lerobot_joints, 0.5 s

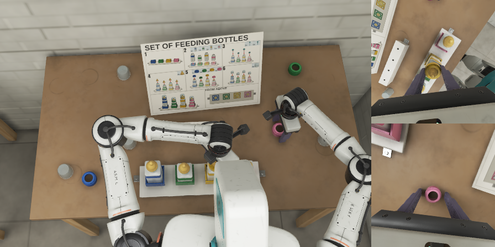R joints 89 23 -102 65 -85 78 -68, 574 -159 16, 0 0 -100, 94 34 0, 75. L joints 101 26 -89 113 101 -91 47, 365 58 151, 1 0 -100, -65 -76 0, 50. Torso joints 321. Base. Camera -31 77 1446, 37 7 -93, 15 -99 -1
{"right_j1.pos": 88.9, "right_j2.pos": 22.8, "right_j3.pos": -102.3, "right_j4.pos": 65.5, "right_j5.pos": -85.4, "right_j6.pos": 77.9, "right_j7.pos": -67.8, "right_grip.pos": 59, "left_j1.pos": 101.0, "left_j2.pos": 25.7, "left_j3.pos": -89.2, "left_j4.pos": 113.4, "left_j5.pos": 101.0, "left_j6.pos": -91.0, "left_j7.pos": 47.4, "left_grip.pos": 39, "t1.pos": 320.9, "forward.pos": 0.0, "left.pos": 0.0, "turn_left.pos": 0.0}

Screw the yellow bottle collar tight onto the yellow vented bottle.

{"right_j1.pos": 89.1, "right_j2.pos": 22.8, "right_j3.pos": -102.3, "right_j4.pos": 65.6, "right_j5.pos": -85.3, "right_j6.pos": 78.0, "right_j7.pos": -67.8, "right_grip.pos": 59, "left_j1.pos": 98.6, "left_j2.pos": 25.3, "left_j3.pos": -86.4, "left_j4.pos": 113.2, "left_j5.pos": 99.8, "left_j6.pos": -93.7, "left_j7.pos": -6.8, "left_grip.pos": 32, "t1.pos": 319.1, "forward.pos": 0.0, "left.pos": -0.1, "turn_left.pos": 0.0}
